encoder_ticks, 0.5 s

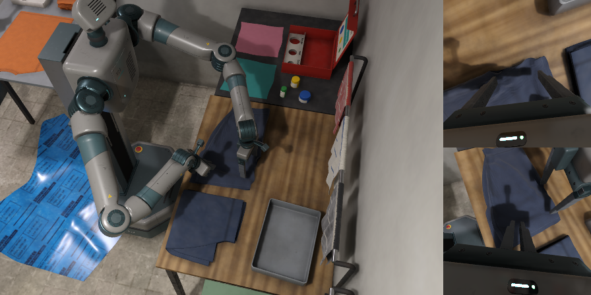R joints 55 59 -77 128 60 -55 11, 508 -173 894, 27 46 -84, 85 -53 -2, 14. L joints 80 -3 -101 62 83 -74 55, 667 -110 856, 7 -2 -100, -23 -97 0, 114. Torso joints 764. Base. Camera 788 -1038 2436, -14 53 -84, 98 22 -2
2679,2718,1170,3505,2734,1421,2178,14,2959,2012,897,2759,2987,1210,2672,114,764,0,0,2048

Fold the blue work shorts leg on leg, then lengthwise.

2679,2676,1174,3564,2649,1244,2441,25,2997,2149,883,2938,2995,1226,2501,111,764,0,0,2048
